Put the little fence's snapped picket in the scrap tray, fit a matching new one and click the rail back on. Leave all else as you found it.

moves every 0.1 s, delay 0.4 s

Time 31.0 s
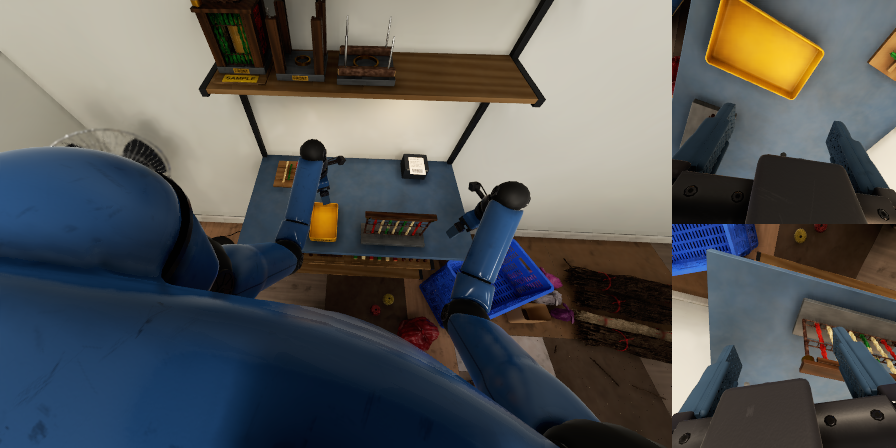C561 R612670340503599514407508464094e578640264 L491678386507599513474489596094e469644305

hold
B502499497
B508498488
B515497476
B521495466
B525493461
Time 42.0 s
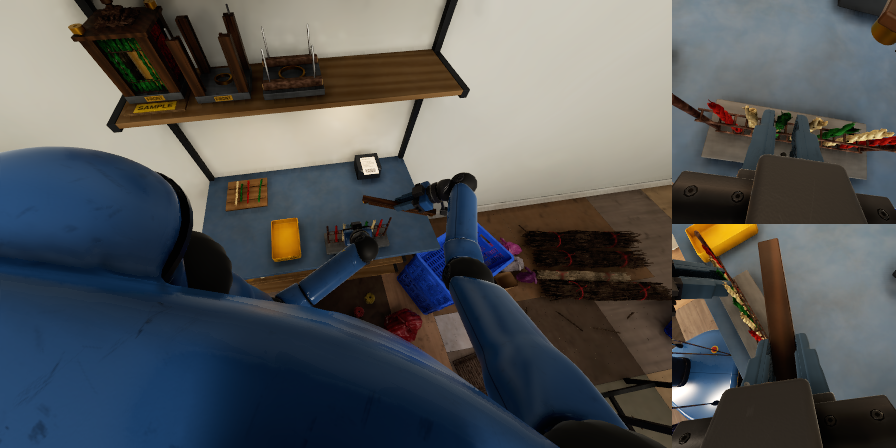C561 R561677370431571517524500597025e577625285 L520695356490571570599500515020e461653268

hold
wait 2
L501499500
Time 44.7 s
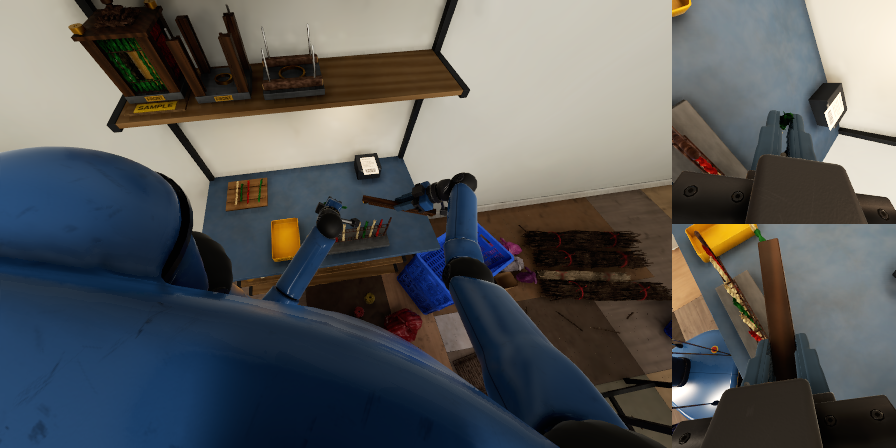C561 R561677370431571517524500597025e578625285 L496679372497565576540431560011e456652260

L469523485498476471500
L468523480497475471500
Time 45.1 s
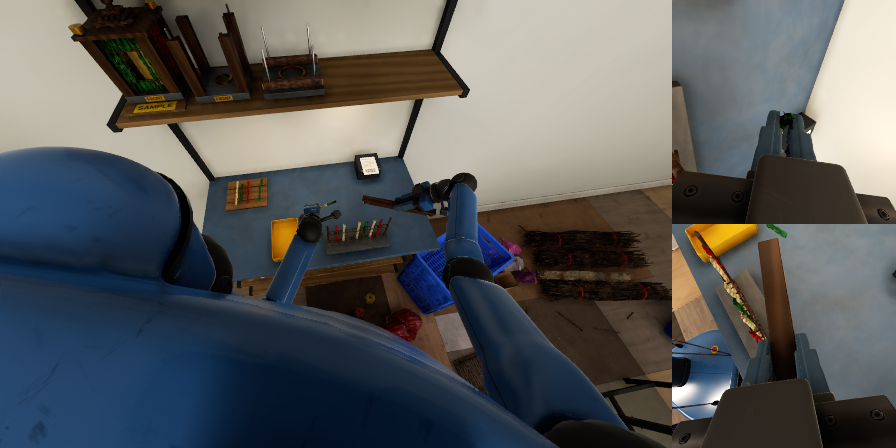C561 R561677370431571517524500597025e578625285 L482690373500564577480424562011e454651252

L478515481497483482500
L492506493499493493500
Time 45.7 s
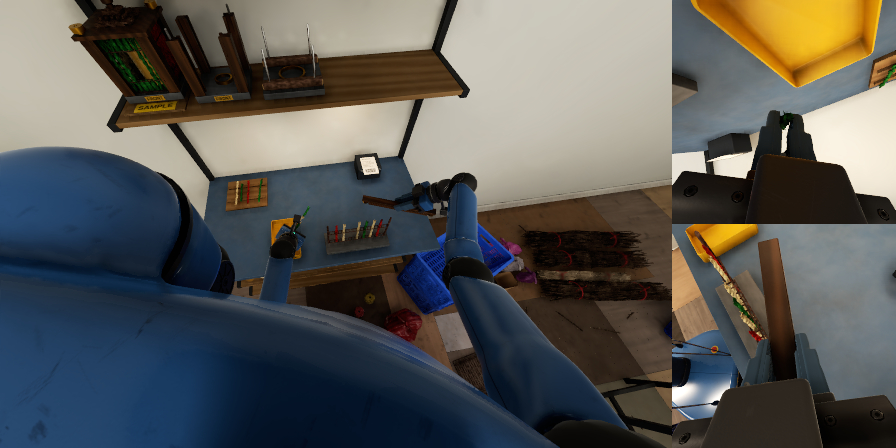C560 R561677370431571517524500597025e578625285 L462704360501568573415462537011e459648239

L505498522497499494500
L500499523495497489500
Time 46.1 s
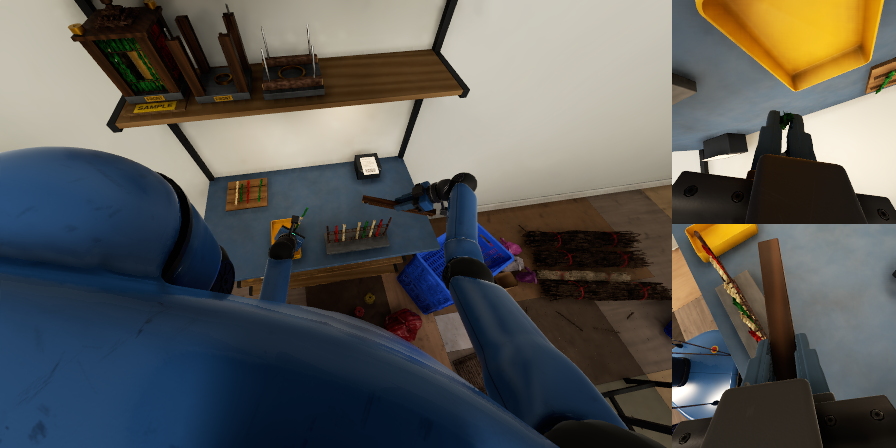C561 R561677370431571517524500597025e577625285 L462705359501569573414463536011e459648238

L483500505493496483500
L481501497493496483500
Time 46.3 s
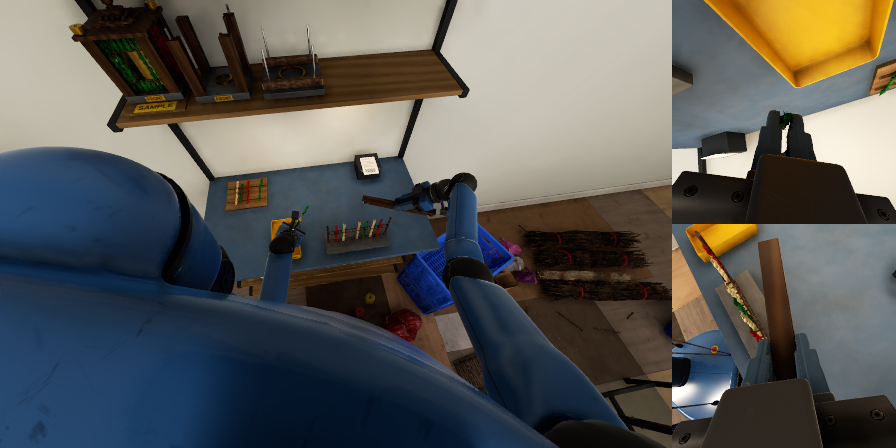C560 R561677370431571517524500597025e578625285 L463704365503570571413467536011e459650244

L481503491493496483500
L483506486493496483500
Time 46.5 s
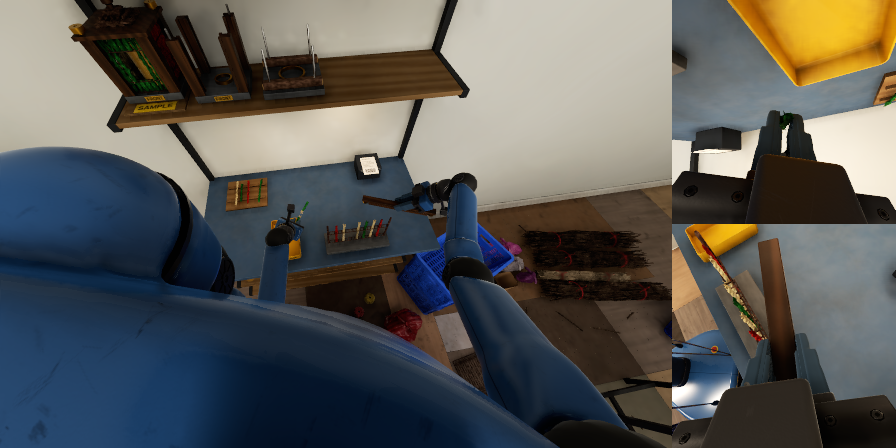C561 R561677370431571517524500597025e577625285 L462704368509573568408480535011e460651249

L485509482492496483500
L488512479492496483500
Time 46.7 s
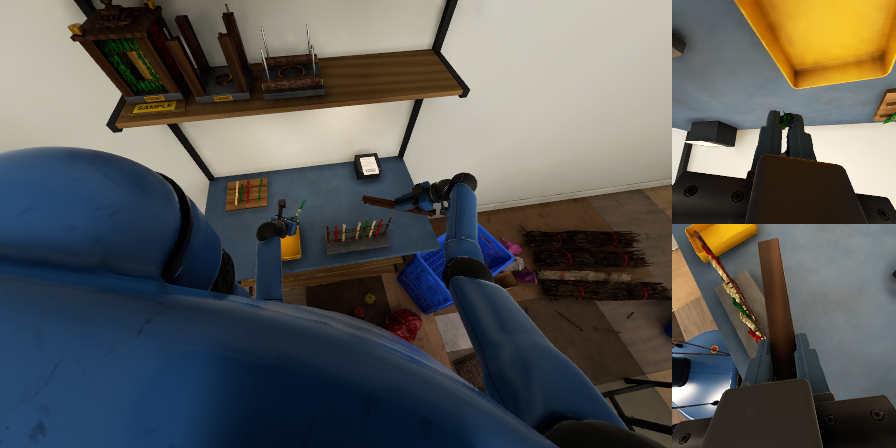C561 R561677370431571517524500597025e577625284 L458705370517575564406494533011e462652254

L492514478493496484500
L496516478493496484500
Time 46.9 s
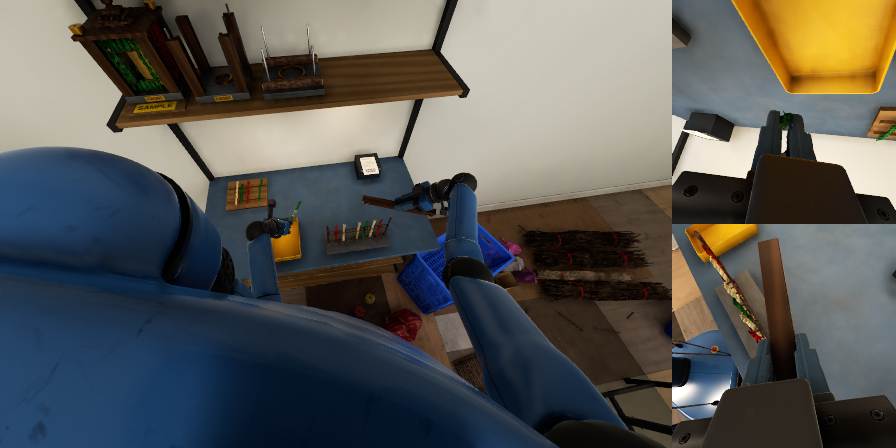C560 R561677370431571517524500597025e578625285 L454705368525575560405508530011e463652257

L499518480492496484500
L501519485493497486500
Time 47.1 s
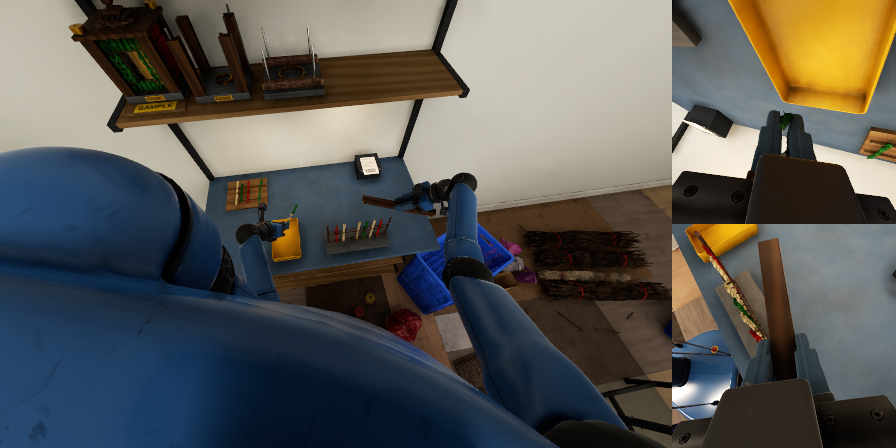C560 R561677370431571517524500597025e578625285 L451707364534575557406523526011e463652259

L502519490495498489500
L501517494497499494500
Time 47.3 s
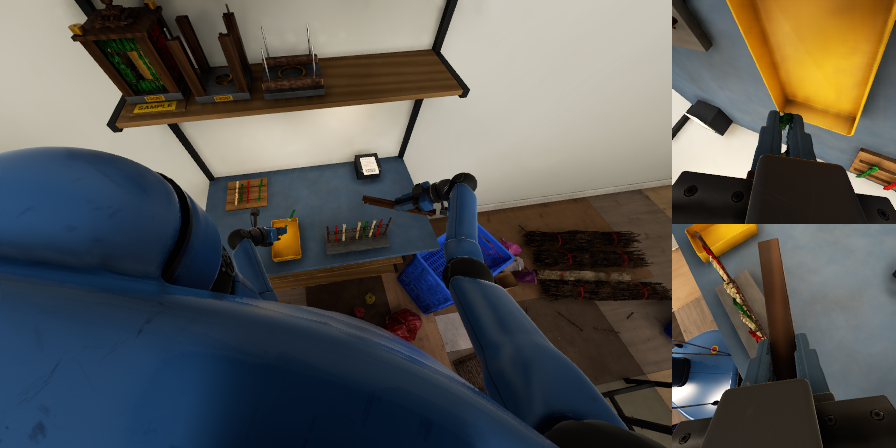C561 R561677370431571517524500597025e578625285 L449710359542573554409536521011e464652259

L500514497499499498500
L500508499
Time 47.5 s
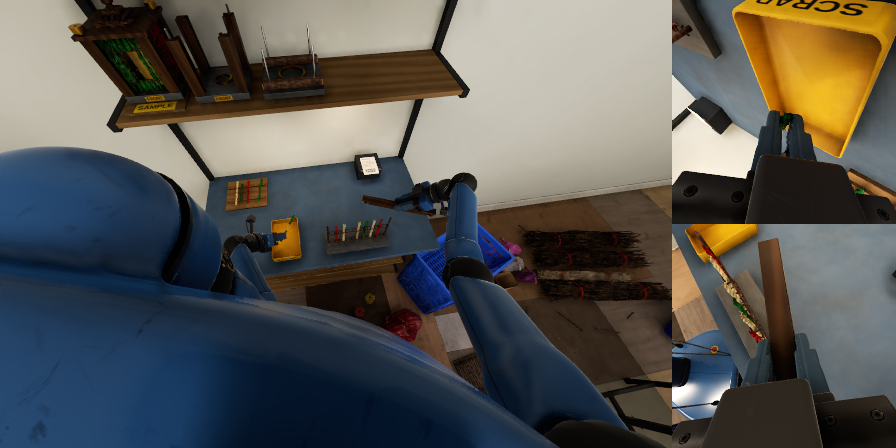C560 R561677370431571517524500597025e577625285 L448714355549570551414548516011e463652261

L500502500500500500512
hold
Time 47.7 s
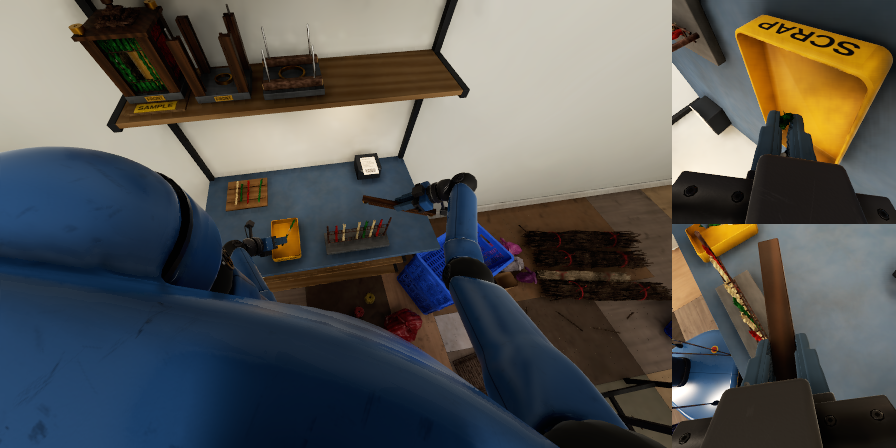C560 R561677370431571517524500597025e578625285 L449719353555568549418556513011e462653263

hold
hold
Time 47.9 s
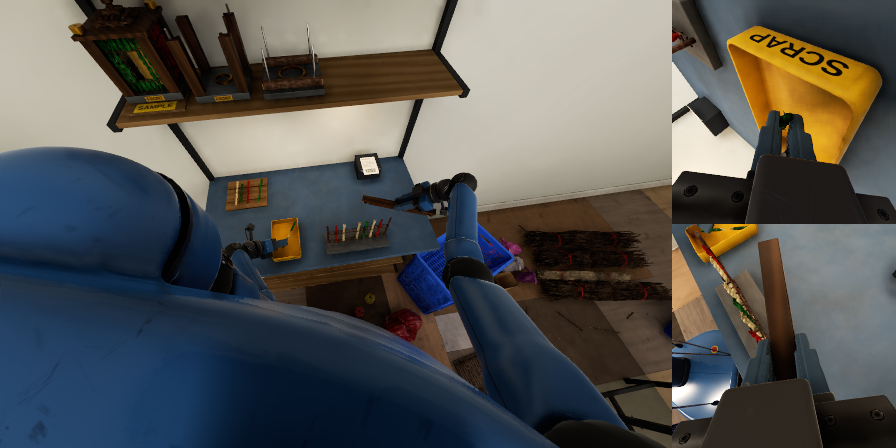C561 R561677370431571517524500597025e578625285 L449722352556567549420558512011e462653264

hold
hold
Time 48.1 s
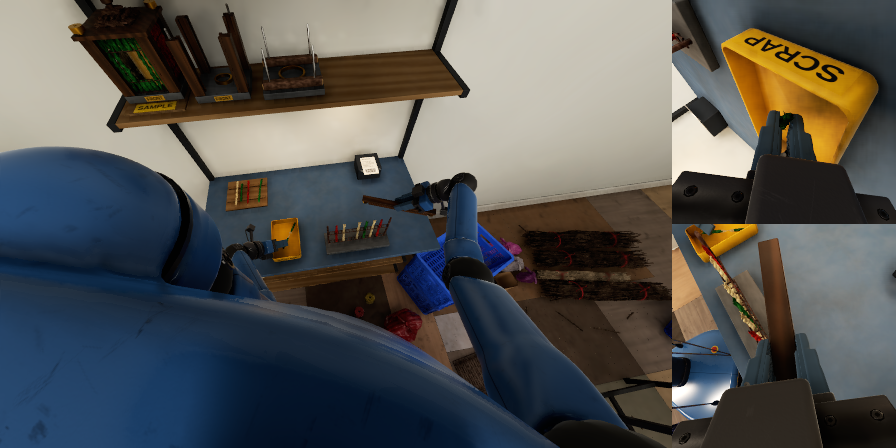C561 R561677370431571517524500597025e578625285 L449723352556567549420558512011e461653264

hold
hold
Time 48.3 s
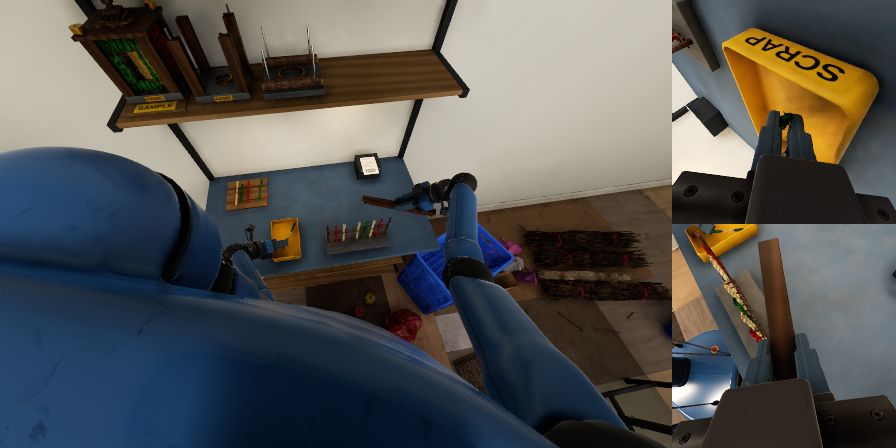C560 R561677370431571517524500597025e577625285 L449723352556567549420558512013e461653265

L500494501500500500504
L500487503
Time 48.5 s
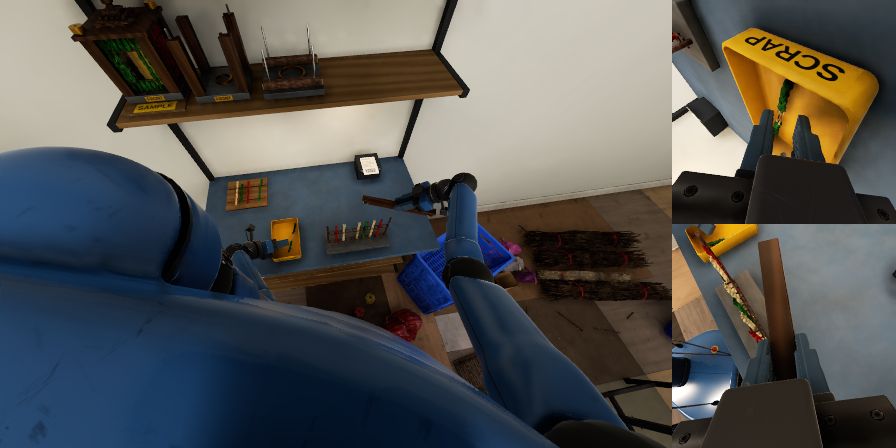C561 R561677370431571517524500597025e578625285 L449723352556567549420558512023e461653264

L499481505
L497478508500500501500
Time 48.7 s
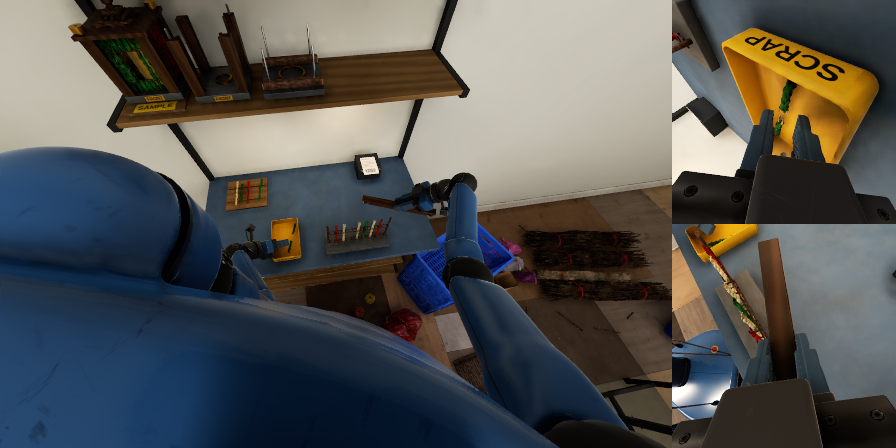C561 R561677370431571517524500597025e578625285 L449723352556567549420558512023e461653264

L491477519501499504500
L483480532502497507500
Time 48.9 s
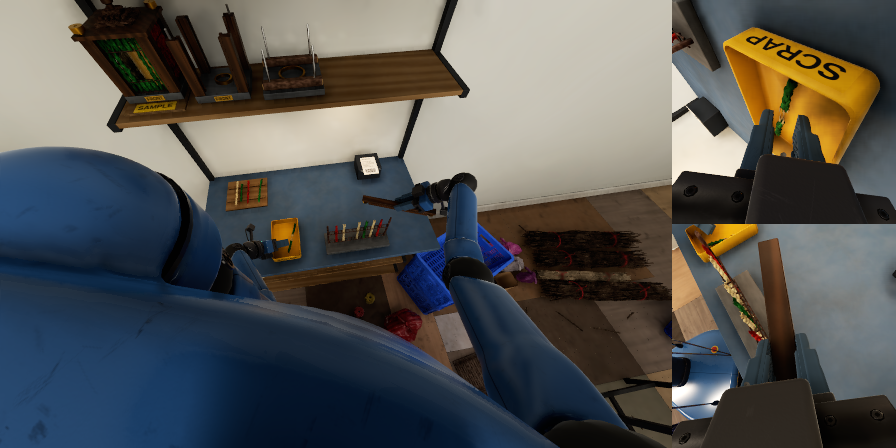C561 R561677370431571517524500597025e578625285 L449722352556567549420558512023e461653264

L477491540503495510500
L473501543504495513500
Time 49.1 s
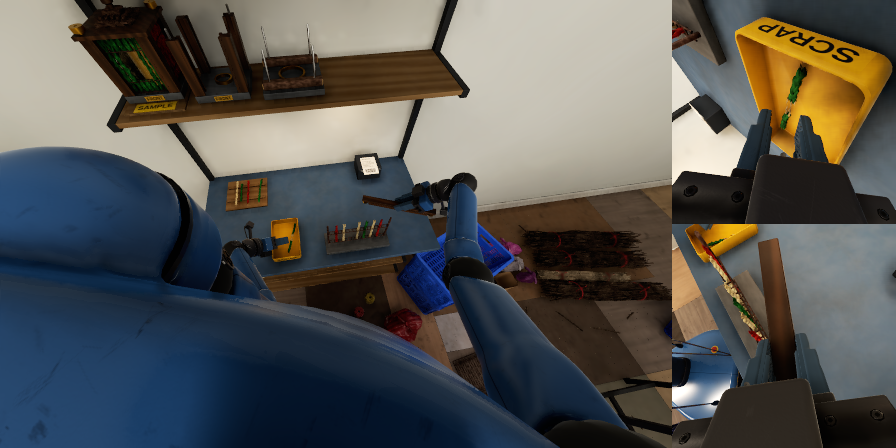C561 R561677370431571517524500597025e578625285 L449718353555567549419558512027e462653264

L472505544504495513500
L471505545504494513500
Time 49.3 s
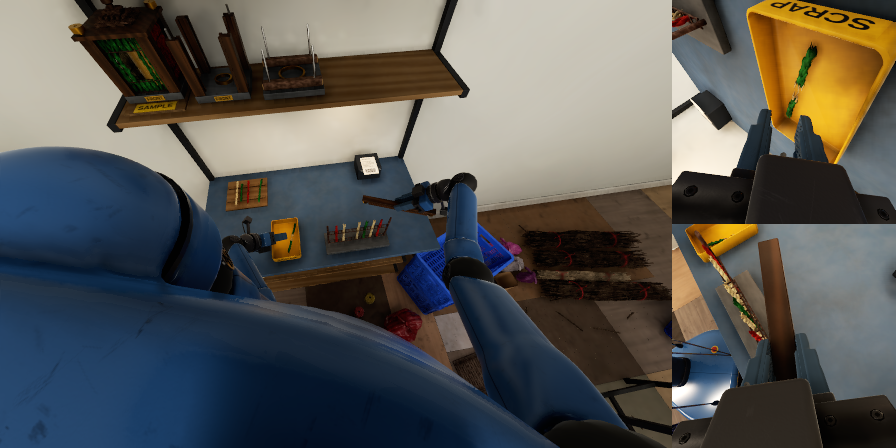C560 R561677370431571517524500597025e577625285 L447712357553568550418556511027e461653265

L471504544505494514500
L471504543505494514500
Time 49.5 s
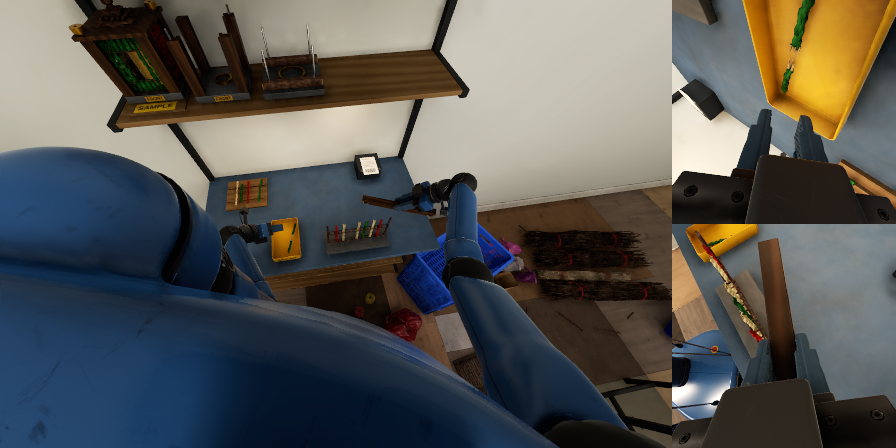C560 R561677370431571517524500597025e577625285 L442710366546571553413549509027e458653269

L471504543504494514500
L471504544504494514500
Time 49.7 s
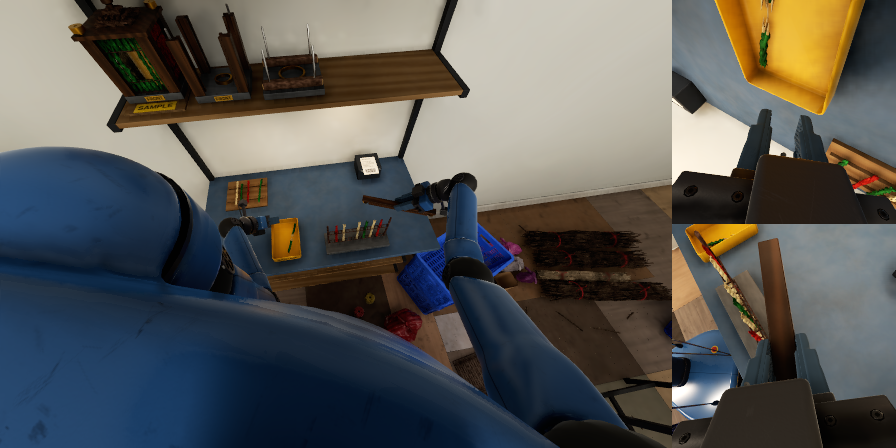C561 R561677370431571517524500597025e578625285 L436711376537574557409540508027e455652275

L471504543505494513500
L473504540505494512500
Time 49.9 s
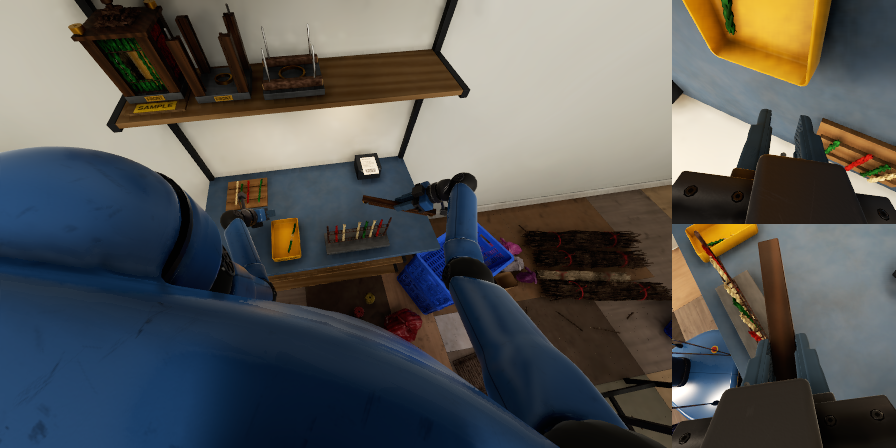C561 R561677370432571517524500597025e578625285 L430712386527575561405530505027e452651281

L478503531504495510500
L485501521502497507500
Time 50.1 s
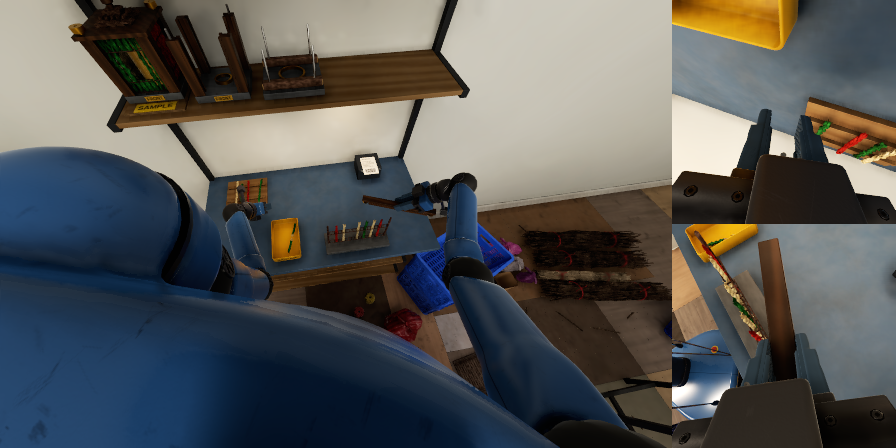C560 R561677370431571517524500597025e577625285 L423713396516575564402520502027e448649289

L492500510501498504500
hold
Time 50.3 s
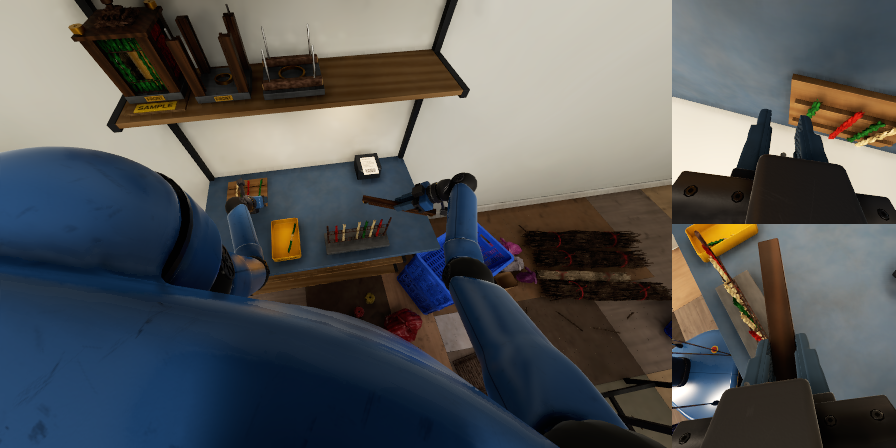C560 R561677370431571517524500597025e577625285 L417714405506574567401511498027e446647297

hold
hold
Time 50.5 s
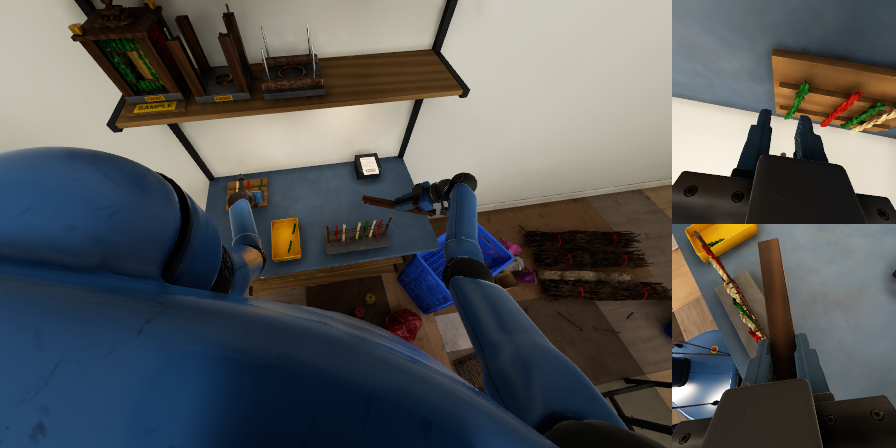C561 R561677370432571517524500597025e578625284 L412715413498571570400503494027e443643303

hold
hold
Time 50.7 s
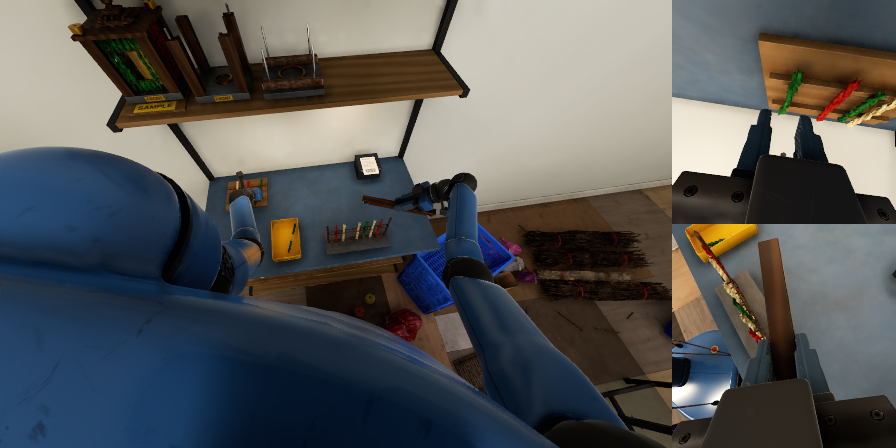C561 R561677370431571517524500597025e578625284 L410715415495571570400500493027e442642306

L499507499500501500500
L498513499
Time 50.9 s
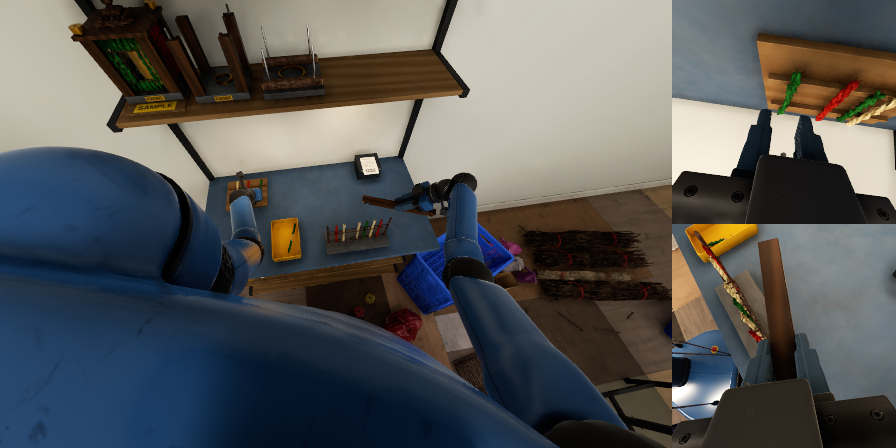C560 R561677370431571517524500597025e577625285 L410715416495571570400500493027e442642306

L498515498500501500500
L498516498500502500500
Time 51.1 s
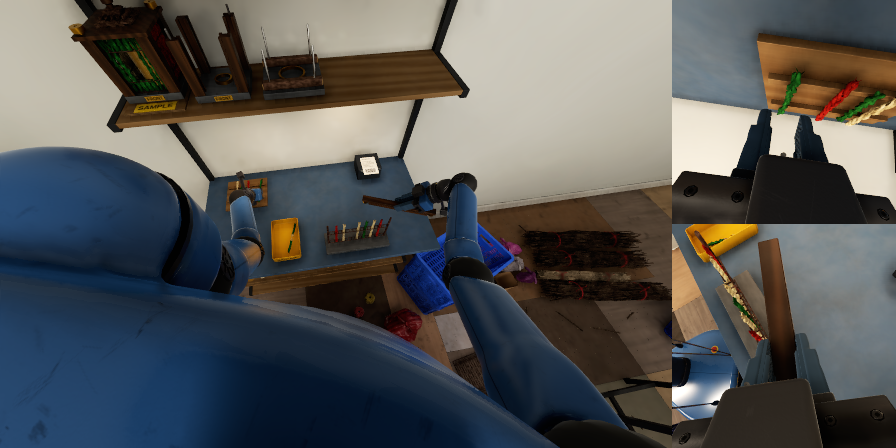C560 R561677370431571517524500597025e578625285 L410715416495571570400500493027e442642306

L498514499
L498512499500501500500
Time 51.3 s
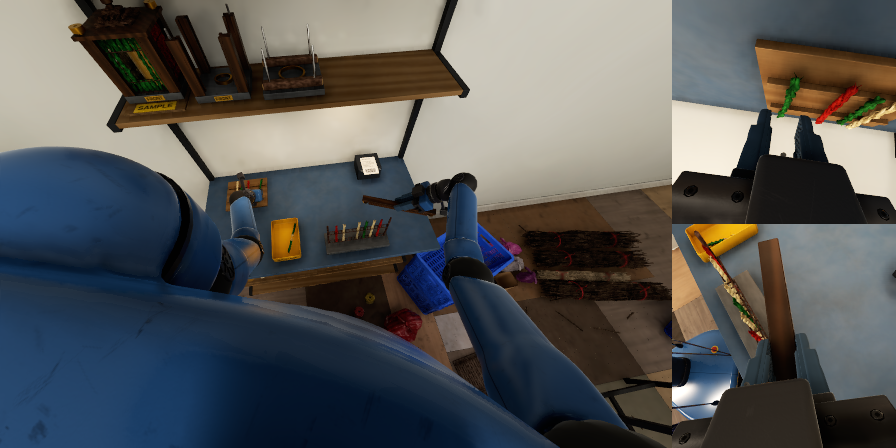C561 R561677370431571517524500597025e577625285 L410717415495571571400500494027e442641307

L499507499
L500502499
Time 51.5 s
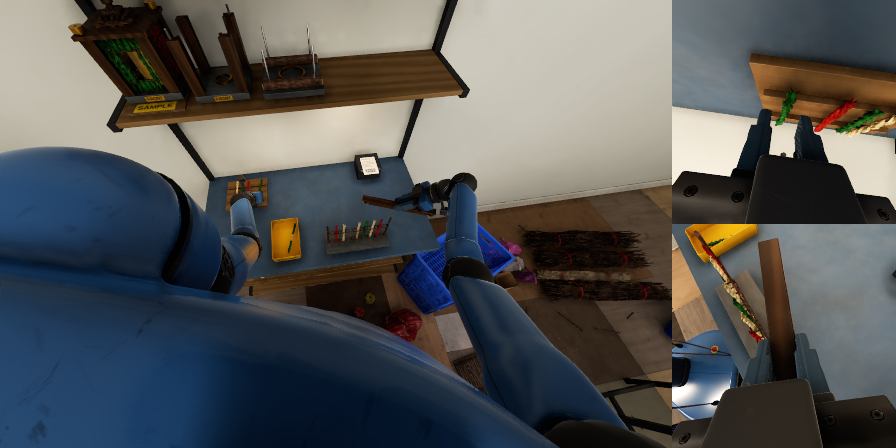C561 R561677370431571517524500597025e578625285 L410720415496571571400500495027e441640309

hold
L500500499500500500474
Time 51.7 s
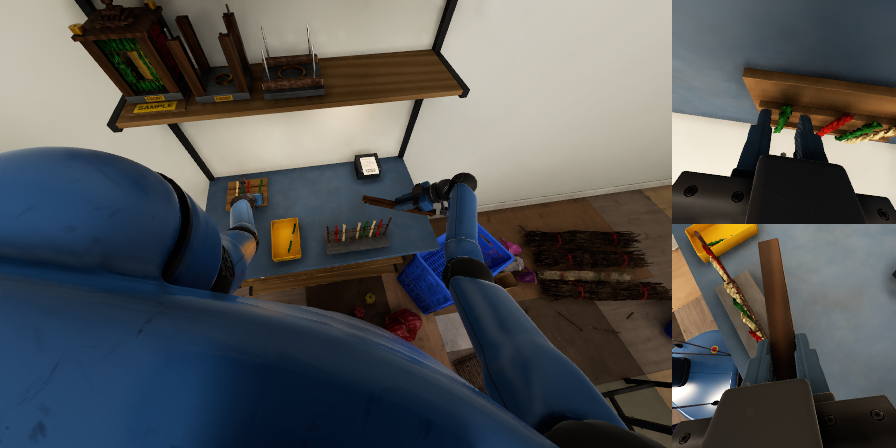C561 R561677370431571517524500597025e578625285 L409723415497571571400500496027e439638312

L500499500
hold
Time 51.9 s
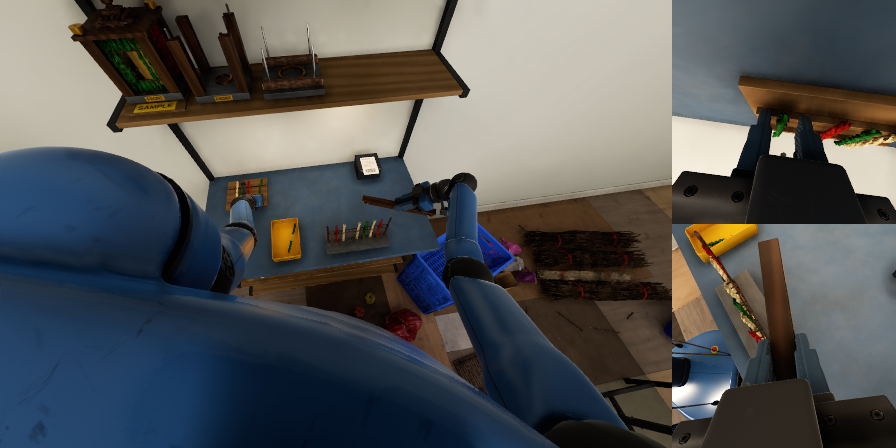C561 R561677370431571517524500597025e578625285 L409724415497571571400500496027e438636314

hold
hold
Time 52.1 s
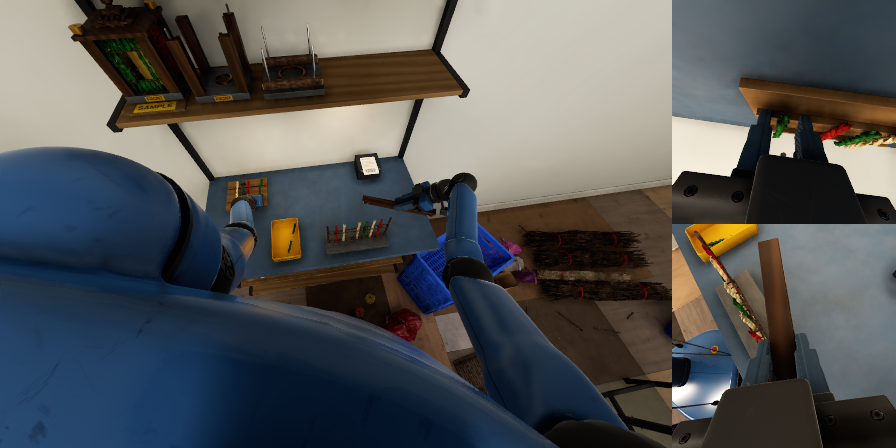C561 R561677370431571517524500597025e578625285 L409725415497571571400500496027e438636314

hold
hold
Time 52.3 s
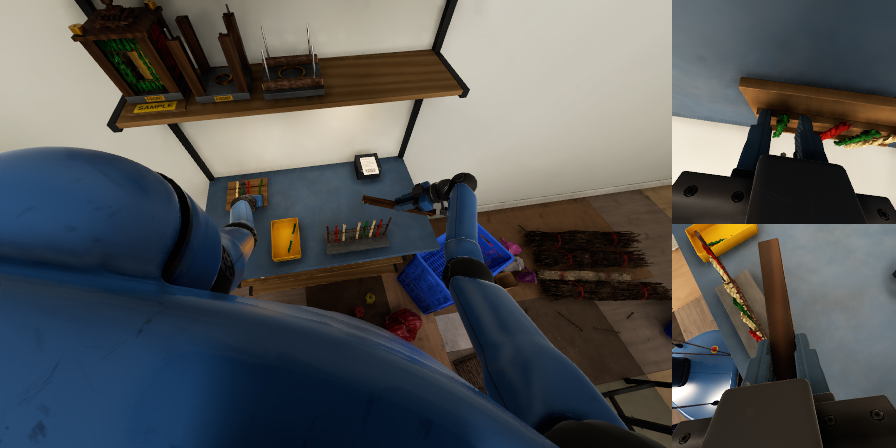C560 R561677370431571517524500597025e577625285 L409724415497571571400500496027e438636314

hold
hold
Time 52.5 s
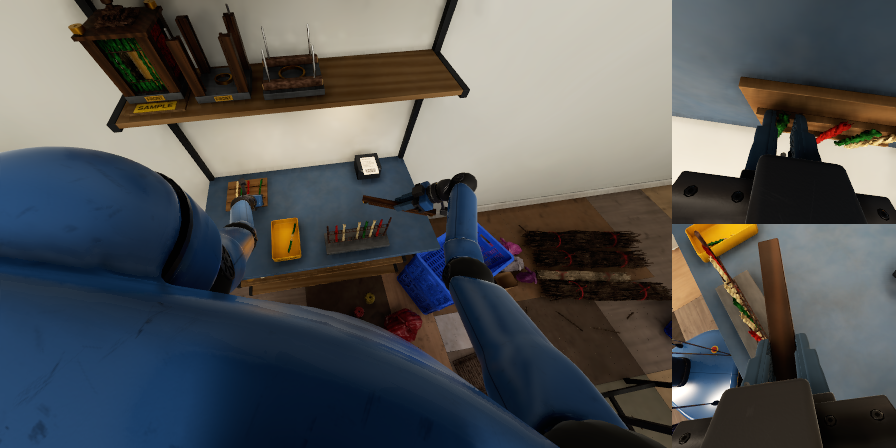C561 R561677370431571517524500597025e578625285 L409725415497571571400500496011e438636314

hold
L500489500
L502477499500501501500
L509470495500505505500
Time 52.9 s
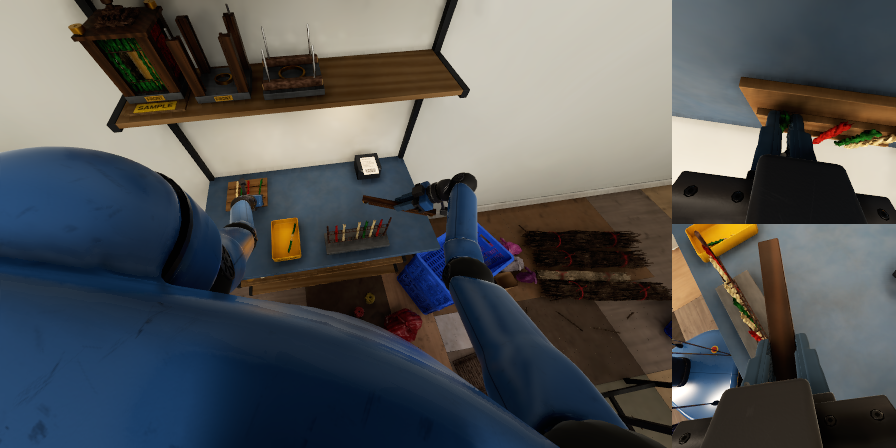C561 R561677370431571517524500597025e578625285 L409725415497571571400500496011e438636314

L517468491500509509500
L527469486499514515500
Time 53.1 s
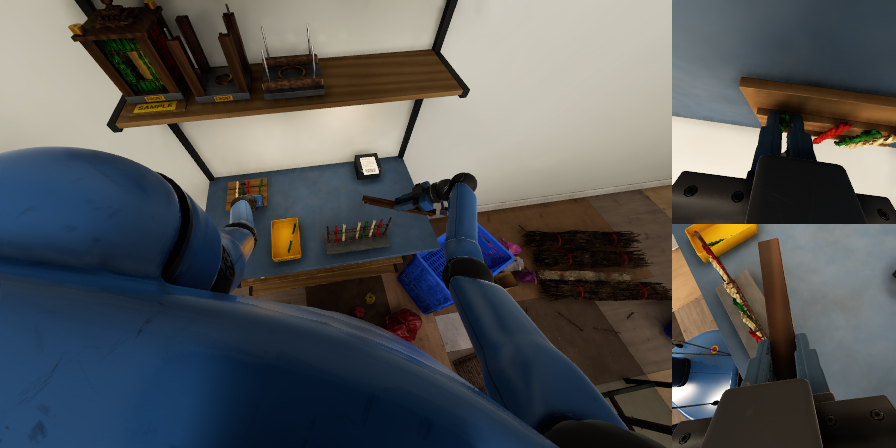C561 R561677370431571517524500597025e578625285 L409724415497571571400500496011e438636314

L537473481499520521500
L542476478499524524500
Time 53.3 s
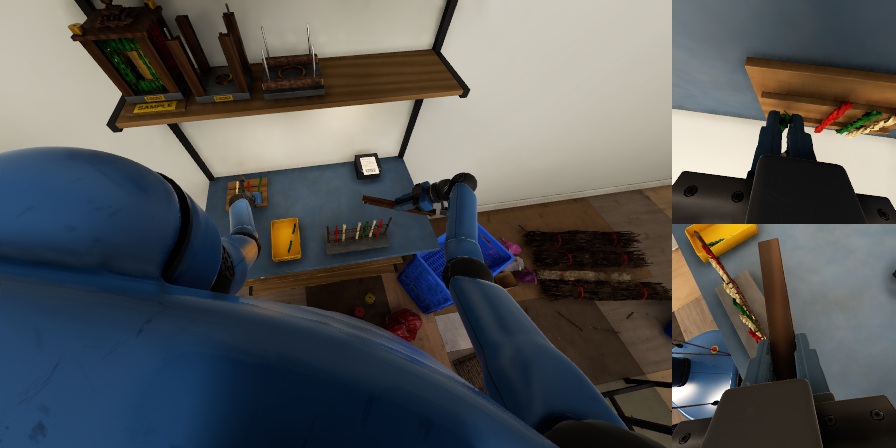C561 R561677370431571517524500597025e578625284 L410718414497571571400498498011e440640309

L543476478499524524500
L543476479499524524500
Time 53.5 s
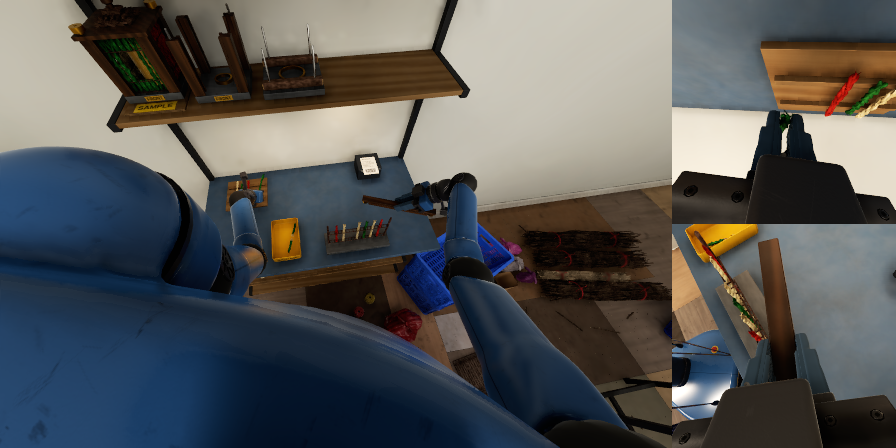C561 R561677370431571517524500597025e578625285 L414711412497571570401490506011e444644302

L544477478498525525500
L544477478498525525500
